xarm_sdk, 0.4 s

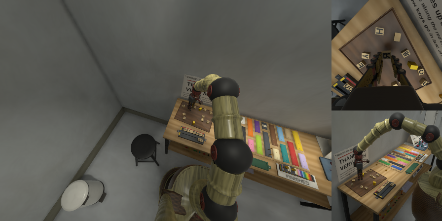R 697 136 79, 1 0 -100, 76 -65 0, 25. Base. Camera 48 212 959, 52 14 -84, 26 -96 0
arm.set_servo_cartesian([697.5, 135.7, 78.8, 179.9, -0.4, 49.1])
arm.set_gripper_position(161)
base.move(0.0, 0.0, 0.0)

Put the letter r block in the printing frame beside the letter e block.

arm.set_servo_cartesian([617.6, 110.9, 81.5, 180.3, -0.1, 8.2])
arm.set_gripper_position(104)
base.move(0.2, 0.1, 0.0)
